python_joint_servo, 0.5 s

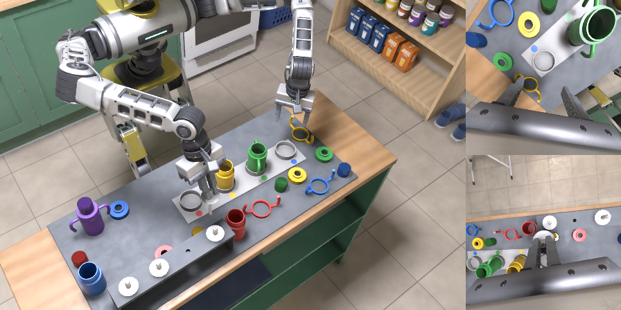R joints 116 21 -117 64 -71 69 31, 622 -146 234, 34 4 -94, 13 -99 0, 12. L joints 113 44 -118 91 -74 78 -13, 490 246 141, 1 0 -100, -81 -59 0, 75. Torso joints 390. Base. Camera 1140 -494 1185, -48 38 -79, 58 81 4
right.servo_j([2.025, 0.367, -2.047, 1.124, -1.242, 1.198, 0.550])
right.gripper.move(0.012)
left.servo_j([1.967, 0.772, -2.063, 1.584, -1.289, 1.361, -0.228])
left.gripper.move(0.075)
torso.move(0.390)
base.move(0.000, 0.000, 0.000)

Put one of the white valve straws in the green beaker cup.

right.servo_j([2.095, 0.118, -2.028, 1.263, -1.226, 1.180, 0.919])
right.gripper.move(0.000)
left.servo_j([1.920, 0.926, -2.136, 1.583, -1.365, 1.292, -0.249])
